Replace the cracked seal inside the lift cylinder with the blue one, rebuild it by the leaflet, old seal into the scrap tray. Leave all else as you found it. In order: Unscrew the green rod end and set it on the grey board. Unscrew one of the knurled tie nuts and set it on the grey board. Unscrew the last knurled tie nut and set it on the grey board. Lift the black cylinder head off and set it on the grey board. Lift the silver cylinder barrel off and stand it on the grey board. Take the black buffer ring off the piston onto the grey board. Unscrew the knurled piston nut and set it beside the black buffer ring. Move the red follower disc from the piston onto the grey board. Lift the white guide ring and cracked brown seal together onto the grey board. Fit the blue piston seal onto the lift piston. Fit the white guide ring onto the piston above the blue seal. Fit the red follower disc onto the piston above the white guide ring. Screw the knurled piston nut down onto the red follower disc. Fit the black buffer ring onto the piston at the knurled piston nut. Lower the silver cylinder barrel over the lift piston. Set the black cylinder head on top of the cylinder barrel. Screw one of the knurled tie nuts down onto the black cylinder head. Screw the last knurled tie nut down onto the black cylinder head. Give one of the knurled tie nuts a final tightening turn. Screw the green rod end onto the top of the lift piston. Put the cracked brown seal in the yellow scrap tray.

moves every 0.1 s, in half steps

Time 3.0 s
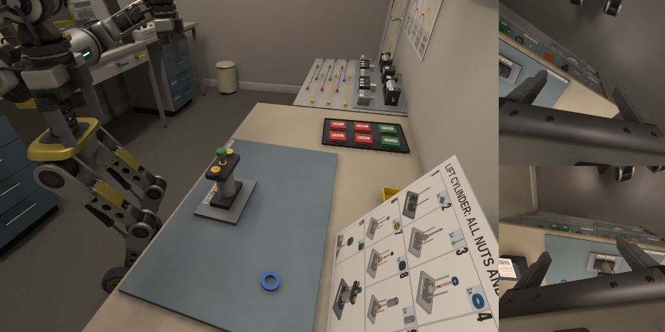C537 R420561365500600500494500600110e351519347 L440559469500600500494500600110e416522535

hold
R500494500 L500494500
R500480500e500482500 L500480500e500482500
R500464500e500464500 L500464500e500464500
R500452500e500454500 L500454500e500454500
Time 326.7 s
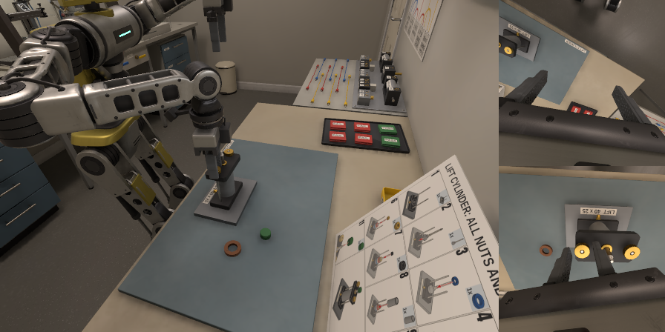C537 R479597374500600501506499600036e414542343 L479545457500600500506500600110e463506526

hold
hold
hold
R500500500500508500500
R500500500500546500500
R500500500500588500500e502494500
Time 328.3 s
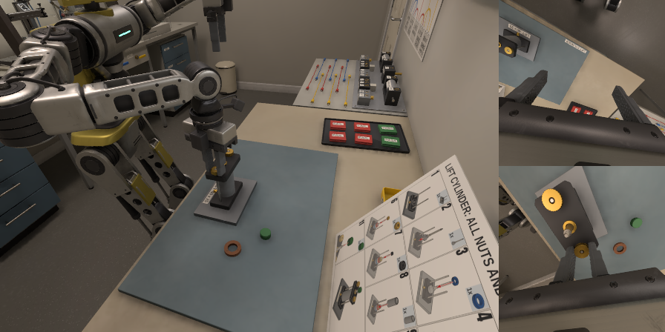C537 R479597374500600500578500438023e414542343 L479545457500600500506500600110e463506526

R500500500500612500500
R500500500500612502500
R500500500500614502500
R500500500500614500500
R500500500500614500500e502498500
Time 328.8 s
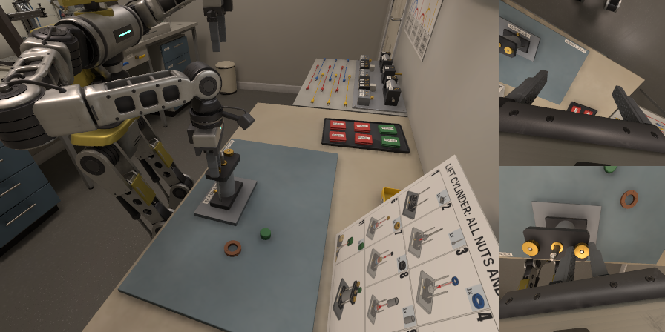C537 R479597374500600500496500400023e414543344 L479545457500600500506500600110e463506526

R500500500500614500500
R500500500500614500500
R500500500500614500500
R500500500500614500500
R500500500500614500500e502494500
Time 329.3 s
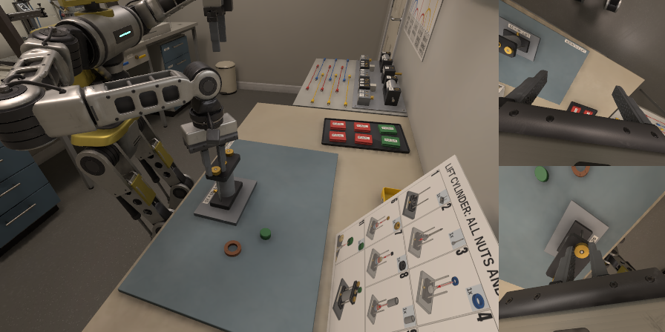C537 R479597374500600500407500463023e414543344 L479545457500600500506500600110e463506526

R500500500500614500500
R500500498500608500500
R500500498500572500500
hold
R500500500500506500500
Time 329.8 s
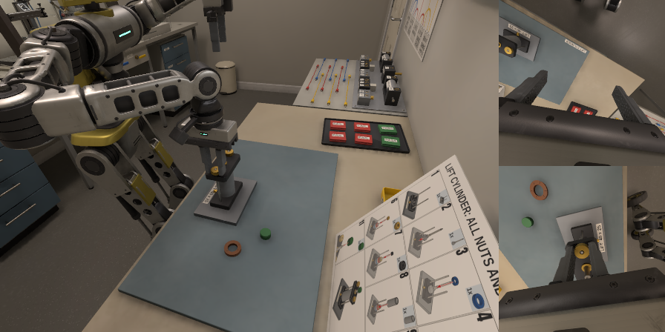C537 R479597374500600500406500533024e414543343 L479545457500600500506500600110e463506526

hold
R500500500500500500512
hold
hold
hold
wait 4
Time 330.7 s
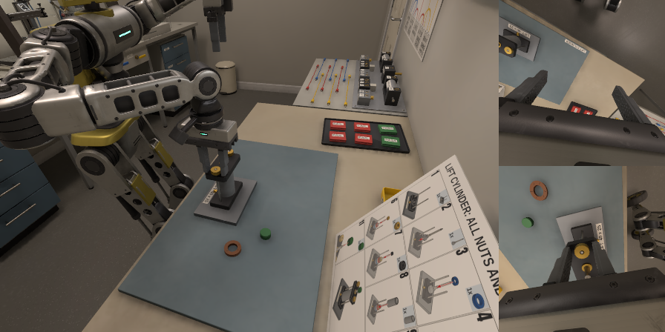C537 R479597374500600500406500533035e414543343 L479545457500600500506500600110e463506526

R500486500
R500470500
R500450500
R500438502500498500500
R502442509500484500500
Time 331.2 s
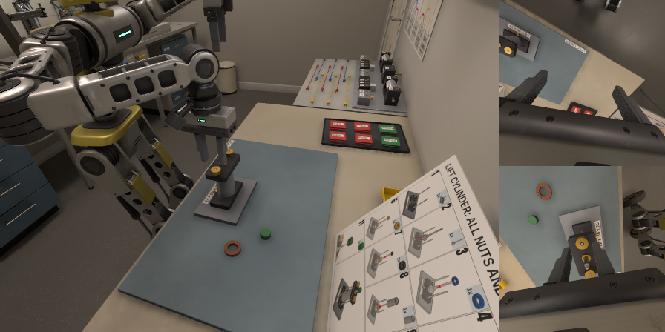C537 R479588374500600500406500533035e414540343 L479545457500600500506500600110e463506526

R505458515500466502500
R508474520500440502500
R508484520500420500500
R506490521500412500500
R508494524500410500500
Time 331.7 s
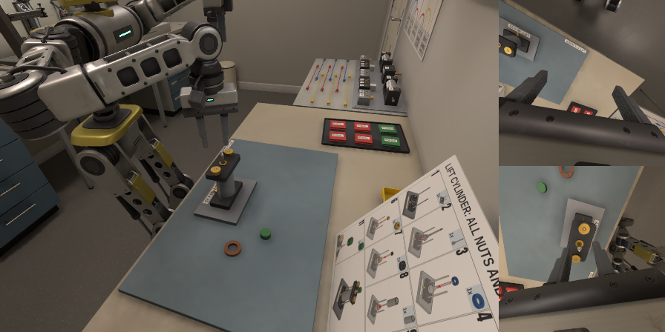C537 R481580379500600500403500476035e419539345 L479545457500600500506500600110e463506526

R509496526500410500500
R509496526500410500500e517492507
R507496526500410500500
R510496524502410500500
R509498526502408500500
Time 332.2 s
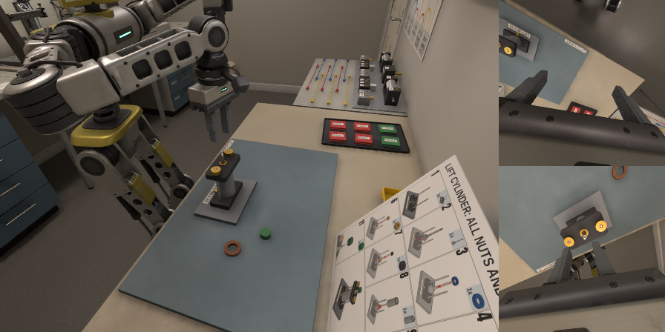C537 R483579385500600500445500416035e424539348 L479545457500600500506500600110e463507525

R508500524500410500500
R506500521500410500500
R507506520500414500500
R507520520500434498500
R505532517500460498500
